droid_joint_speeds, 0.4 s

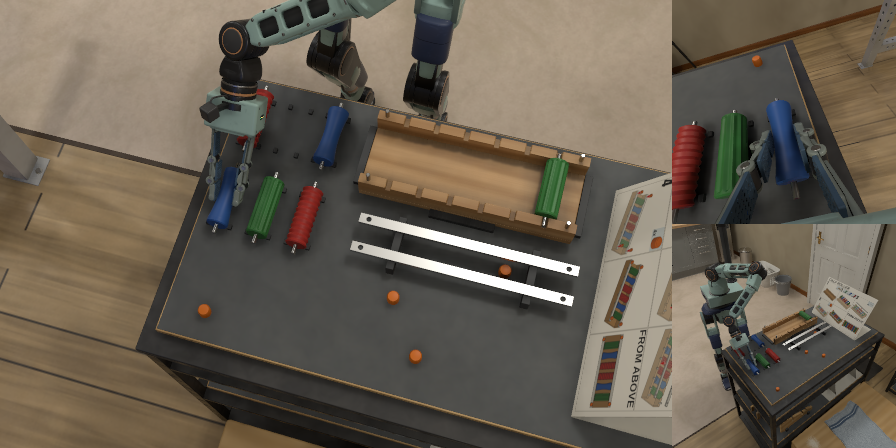R joints -36 75 -59 112 141 59 71, 658 -58 50, 71 8 -69, 12 -99 0, 32. Torso joints 437. Camera 1131 452 1485, -32 -19 -93, -39 92 -6

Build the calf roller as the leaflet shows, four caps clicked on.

[-0.04, -0.06, -0.07, 0.04, -0.08, 0.01, 0.06, 0.87, -0.001]
